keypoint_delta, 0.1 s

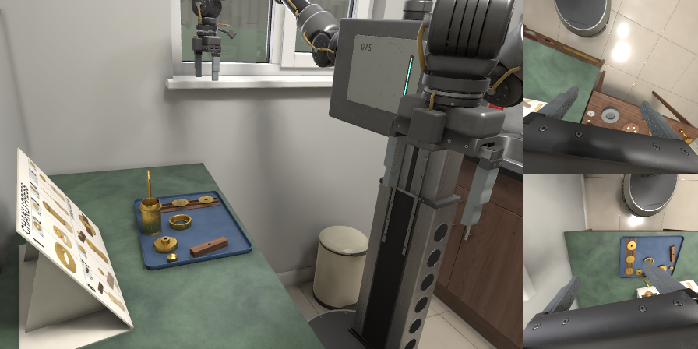R -173 177 1266, 0 100 -6, 57 -5 -82, 110. L 227 198 442, 0 100 0, 51 0 -86, 110. Camera 577, 2 38 92, 100 -5 0

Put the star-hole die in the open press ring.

R508514526492503482507493494 L500500500
